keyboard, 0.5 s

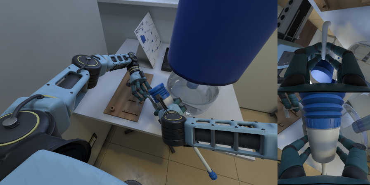R 134 460 318, 18 64 75, 82 -52 25, 63, tips 18 -41 131, 19 39 131, -19 38 131, -19 -40 131. L 28 481 400, 35 40 -85, 72 46 52, 4, tips 19 11 129, 19 -10 130, -19 -11 130, -19 10 130. Base. Head 35 48. Camera 1311, 0 74 67, 100 0 0

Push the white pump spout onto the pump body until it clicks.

R> x15 L> d11 f12 s14 x4
